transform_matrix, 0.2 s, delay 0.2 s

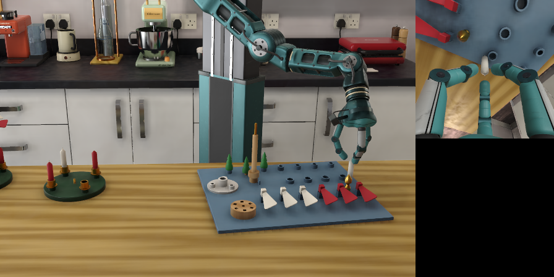R 38 586 85, 0 0 -100, -66 -75 0, 25, tips 0 -21 152, 18 10 153, -18 10 152. Base. Camera 1215 1168 600, -68 -65 -35, -69 72 1
matrix: 0.747 -0.665 0.000 0.038 -0.665 -0.747 -0.001 0.586 0.000 0.001 -1.000 0.085; gripper: 0.025; thumb: 0.000 -0.021 0.152; index: 0.018 0.010 0.153; middle: -0.018 0.010 0.152
base: 0.000 0.000 0.000

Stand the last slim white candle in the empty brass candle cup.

matrix: 0.747 -0.665 0.000 0.038 -0.665 -0.747 0.001 0.585 0.000 -0.001 -1.000 0.063; thumb: 0.000 -0.020 0.152; index: 0.018 0.011 0.152; middle: -0.017 0.010 0.152
